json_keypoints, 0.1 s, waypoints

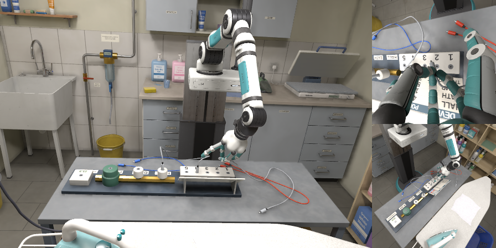R 544 32 131, -37 -28 -88, 76 46 -46, 5, tips 0 -8 144, 89 -29 145, 9 8 146, -9 8 146, -89 -29 145. Base. Camera 1527 -186 706, -91 5 -40, 3 100 6
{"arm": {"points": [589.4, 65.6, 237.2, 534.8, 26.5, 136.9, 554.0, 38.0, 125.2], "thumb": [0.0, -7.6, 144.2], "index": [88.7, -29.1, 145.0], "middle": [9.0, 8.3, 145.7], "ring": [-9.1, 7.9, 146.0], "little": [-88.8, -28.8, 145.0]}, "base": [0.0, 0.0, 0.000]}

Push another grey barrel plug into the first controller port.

{"arm": {"points": [569.6, 54.5, 260.8, 534.0, 31.8, 148.1, 551.3, 40.3, 142.7], "thumb": [0.0, -4.8, 142.7], "index": [90.1, -29.1, 144.7], "middle": [3.3, 5.2, 142.7], "ring": [-3.9, 4.6, 143.2], "little": [-89.3, -29.0, 144.8]}, "base": [-0.5, -0.3, 0.000]}
